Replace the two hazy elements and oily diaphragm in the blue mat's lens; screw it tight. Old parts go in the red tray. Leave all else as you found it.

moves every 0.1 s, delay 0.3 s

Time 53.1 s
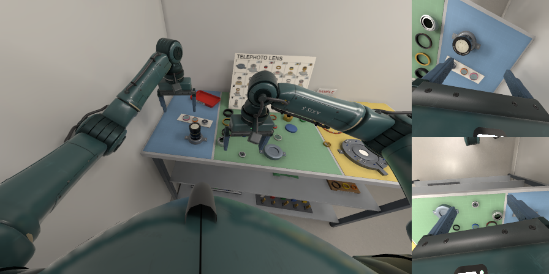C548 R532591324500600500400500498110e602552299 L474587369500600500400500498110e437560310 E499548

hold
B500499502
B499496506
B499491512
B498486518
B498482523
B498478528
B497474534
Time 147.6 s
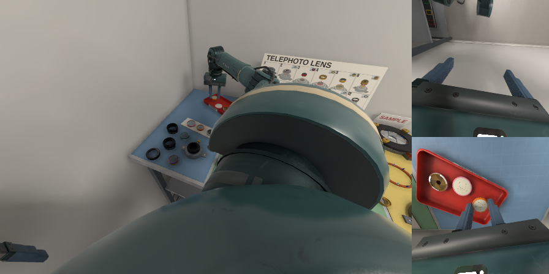C547 R513604422500600500402500520032e545553354 L411589241499600500446500416110e388548171 E442547

R500505500
hold
hold
hold
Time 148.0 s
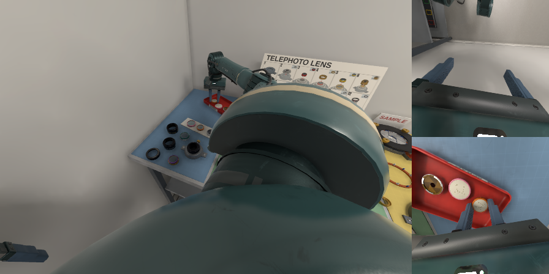C547 R513609422500600500402500520032e544555354 L411589241499600500446500416110e388548171 E442547

hold
hold
R501501500
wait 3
R500501500500500500510
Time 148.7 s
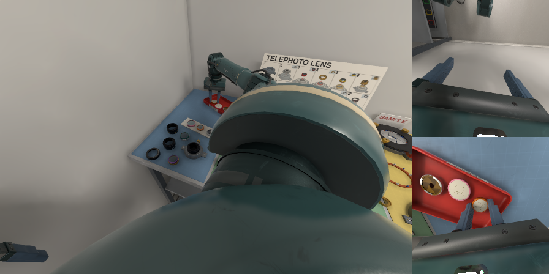C547 R513610422500600500402500520032e544555354 L411589241499600500446500416110e388548171 E442547

R500500500
hold
hold
R500499500
R500497500
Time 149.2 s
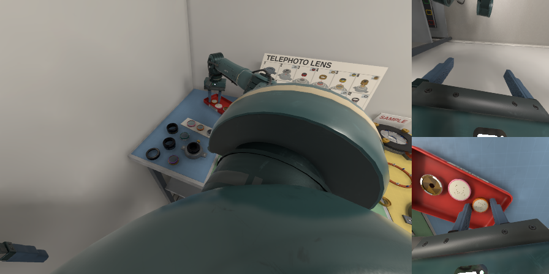C547 R513610422500600500402500520042e544555354 L411589241499600500446500416110e388548171 E442547

R500494500
R500491500
R497488493500497500500
R493485481500493500500
R489486468500490500500
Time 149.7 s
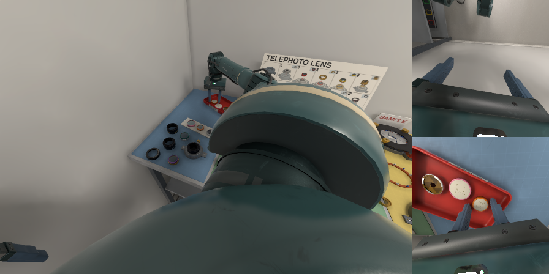C547 R513609422500600500402500520042e544554354 L411589241499600500446500416110e388548171 E442547

R485490457500488500500
R482496451499488500500
R481499448499488500500
R482501447499488500500
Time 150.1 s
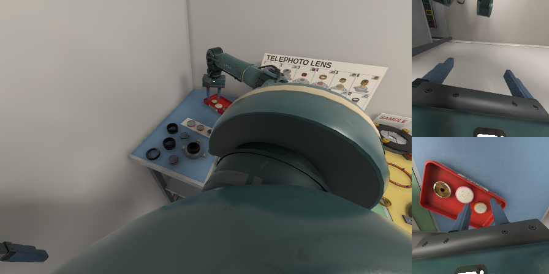C547 R510603415500600500401500512042e552551352 L411589241499600500446500416110e388548171 E442547

R482503448499489500500
R482505449499489501500
R482506449498488501500
R484506454499488500500
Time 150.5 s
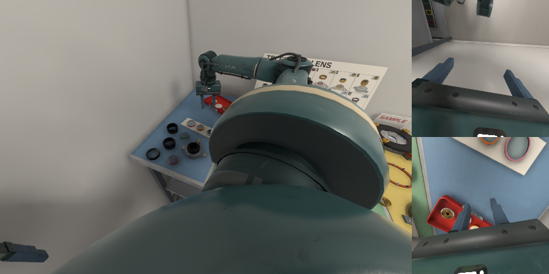C547 R502601394501600501400501494042e562540349 L411589241499600500446500416110e388548171 E442547

R487508464499488500500
R492507478499491501500
R497504491
R499500498500499500500
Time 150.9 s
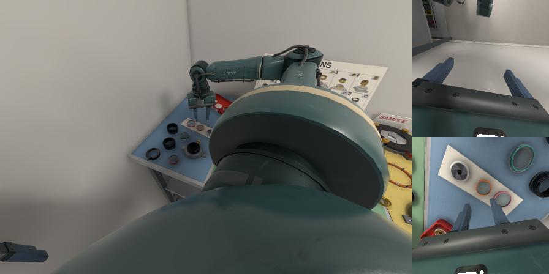C547 R495604373501600501403501477042e564536348 L411589241499600500446500416110e388548171 E442547

hold
hold
R502502502
R503505502
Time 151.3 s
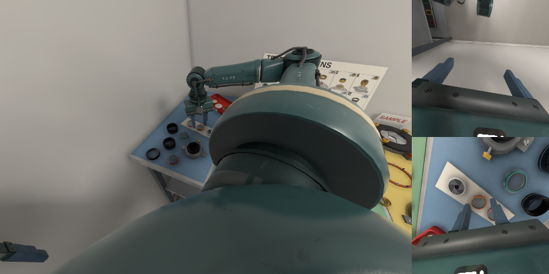C547 R493605367500600500405500469042e564537348 L411589241499600500446500416110e388548171 E442547

R503508502
R501509501
R500507500
R500505500
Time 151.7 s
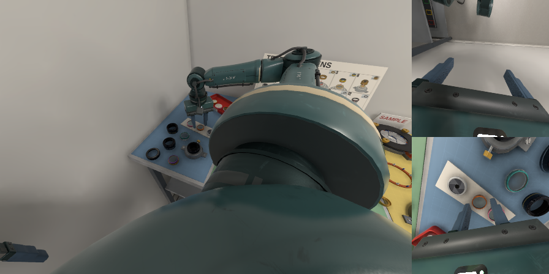C547 R493606368500600500405500469042e564537348 L411589241499600500446500416110e388548171 E442547

hold
R500501500500500500460
R500500500500500500460
R500500500500500500461
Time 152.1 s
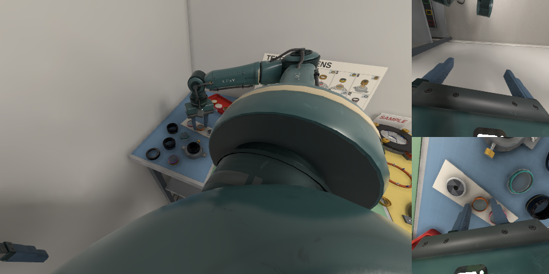C547 R493609368500600500405500469042e564538348 L411589241499600500446500416110e388548171 E442547

hold
R500499500
R500497500
R500494498
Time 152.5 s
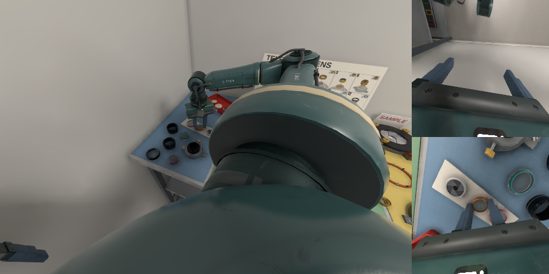C547 R493610368500600500405500469033e564538348 L411589241499600500446500416110e388548171 E442547

R498487488500496500500
R495481475500493500500
R493481463500491500500
R492484455499491500500
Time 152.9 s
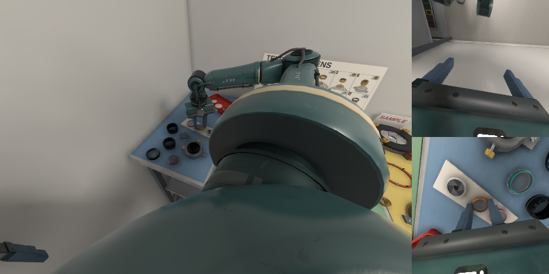C547 R493608368500600500405500469032e564537348 L411589241499600500446500416110e388548171 E442547

R492488451499491500500
R492492451499491500500
R493498460499492500500
R494503471499492500500
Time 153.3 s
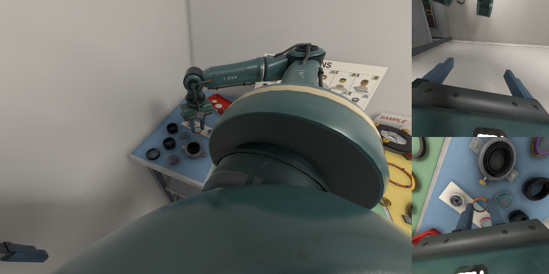C547 R491601353500600500409500458032e565535347 L411589241499600500446500416110e388548171 E442547

R496503485
R499501495500498500500
hold
hold
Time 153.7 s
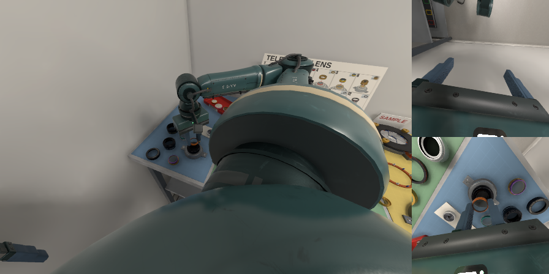C547 R488599336500600500416500447032e562542349 L411589241499600500446500416110e388548171 E442547

R500502501
R500504501
R500506500
R500508499
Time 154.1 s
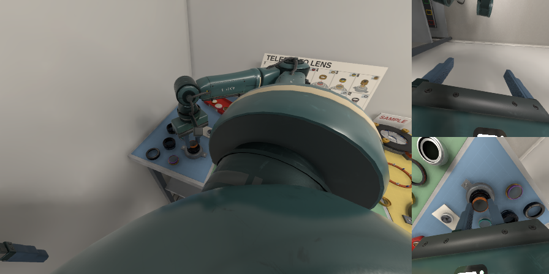C547 R487600335500600500417500445032e561543349 L411589241499600500446500416110e388548171 E442547

R500508500
R500505500
R500502500
hold
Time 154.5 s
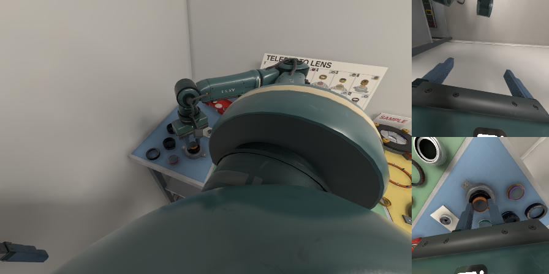C547 R487602335500600500416500445032e561544349 L411589241499600500446500416110e388548171 E442547

R500502500500500500500
hold
hold
R500500500
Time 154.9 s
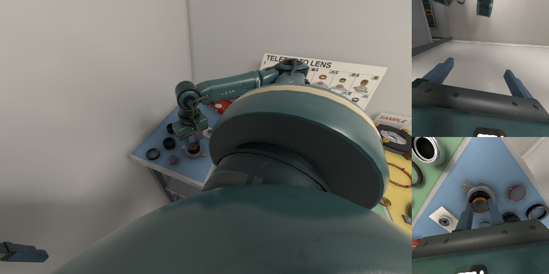C547 R487603335500600500416500445032e561544349 L411589241499600500446500416110e388548171 E442547

hold
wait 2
R500500500500500500510
hold
hold
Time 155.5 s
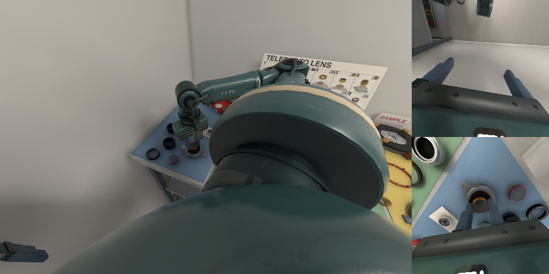C547 R487603335500600500416500445032e561544349 L411589241499600500446500416110e388548171 E442547

hold
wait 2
R500498500
R500494500
R499491499
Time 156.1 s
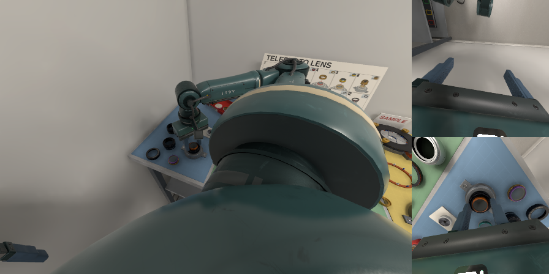C547 R487603335500600500416500445042e561544349 L411589241499600500446500416110e388548171 E442547

R489490494500498500500
R476491487500494500506
R465498481500492500500
R460506477500492500500e444544504
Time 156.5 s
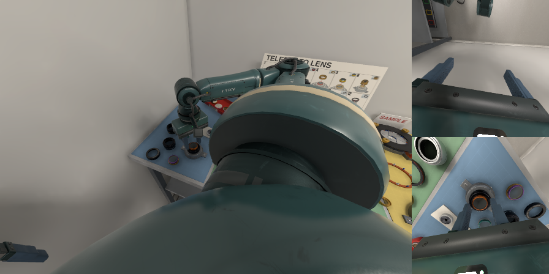C547 R487600335500600500417500445042e561544349 L411589241499600500446500416110e388548171 E442547

R468514480500493500500e458521503
R480518487500493500500e477507502
R491515494500495500500e491502501
hold
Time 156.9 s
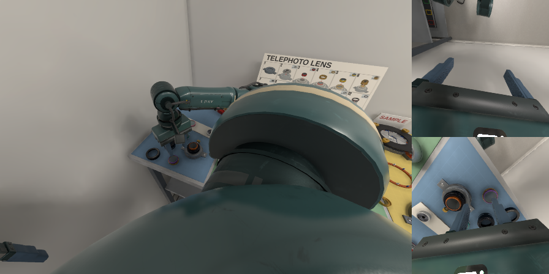C547 R472601326500600500423500436048e543563352 L411589241499600500446500416110e388548171 E442547

hold
hold
hold
R500509500
